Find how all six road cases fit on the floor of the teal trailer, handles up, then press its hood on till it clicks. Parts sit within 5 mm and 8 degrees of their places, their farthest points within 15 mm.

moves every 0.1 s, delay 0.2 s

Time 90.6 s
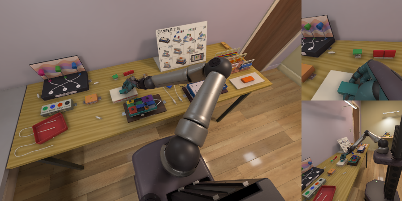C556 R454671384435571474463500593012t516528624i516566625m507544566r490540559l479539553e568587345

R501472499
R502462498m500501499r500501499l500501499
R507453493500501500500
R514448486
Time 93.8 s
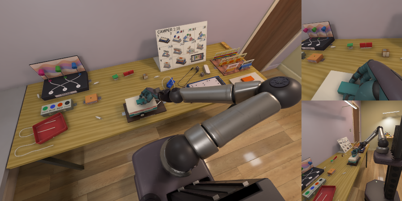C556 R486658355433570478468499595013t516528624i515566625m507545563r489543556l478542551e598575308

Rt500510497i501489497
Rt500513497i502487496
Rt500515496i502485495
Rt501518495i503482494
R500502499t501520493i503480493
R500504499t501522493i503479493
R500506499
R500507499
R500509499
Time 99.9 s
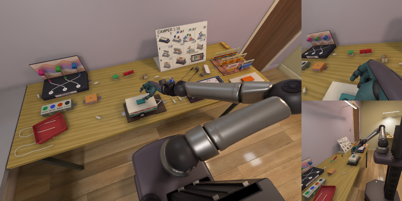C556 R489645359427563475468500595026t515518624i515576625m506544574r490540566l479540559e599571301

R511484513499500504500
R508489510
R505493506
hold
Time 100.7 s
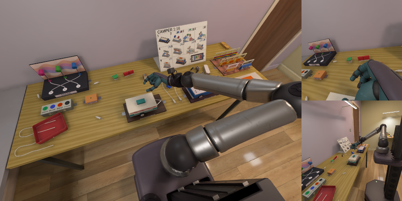C556 R494636365423558473467500594026t515518624i515576625m506544574r490540566l479540559e599568297

hold
hold
hold
hold
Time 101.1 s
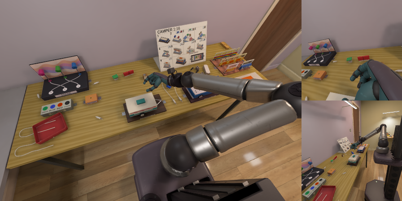C556 R494636365423558473467500594026t515518624i515576625m506544574r490540566l479540559e599568297

hold
hold
hold
hold
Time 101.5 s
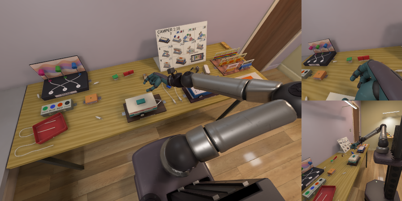C556 R494636365423558473467500594026t515518624i515576625m506544574r490540566l479540559e599568297

done
